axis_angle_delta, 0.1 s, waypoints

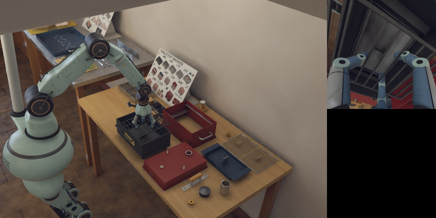R 494 -115 124, 0 0 -100, 100 -1 0, 65, tips 0 -39 147, 36 20 147, -35 21 146. Base. Camera -318 -1377 1301, 49 65 -58, 81 -59 2

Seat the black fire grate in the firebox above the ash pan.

position: -0.1 0.0 1.9; rotation: 0.00 0.01 -1.00 3.5; gripper: 5.0; thumb: 0.0 2.0 -0.5; index: -0.4 -1.3 -0.2; middle: 0.5 -1.3 -0.2
base: 0.0 0.0 0.0
